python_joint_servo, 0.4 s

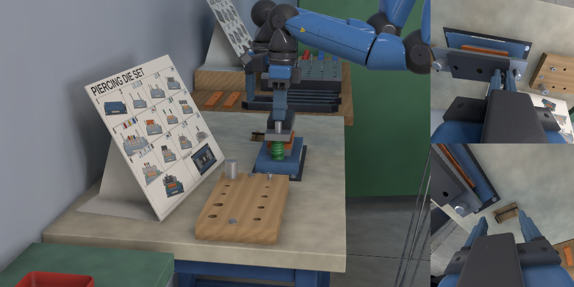R joints -7 15 91 0 -105 -55, 520 -160 132, 0 -1 -100, 88 -47 0, 70. L joints -23 14 93 0 -105 -167, 490 45 137, 3 0 -100, 17 99 0, 12. Torso joints 835. Base. Camera 579 1573 513, 4 -96 -28, -100 -4 -1
right.servo_j([-0.129, 0.255, 1.584, -0.006, -1.841, -0.951])
right.gripper.move(0.070)
left.servo_j([-0.400, 0.242, 1.617, -0.007, -1.832, -2.914])
left.gripper.move(0.012)
torso.move(0.835)
base.move(0.000, 0.000, 0.000)

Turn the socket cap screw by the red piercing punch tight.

right.servo_j([-0.130, 0.255, 1.585, -0.006, -1.841, -0.951])
left.servo_j([-0.399, 0.247, 1.612, -0.008, -1.841, -2.914])
left.gripper.move(0.027)
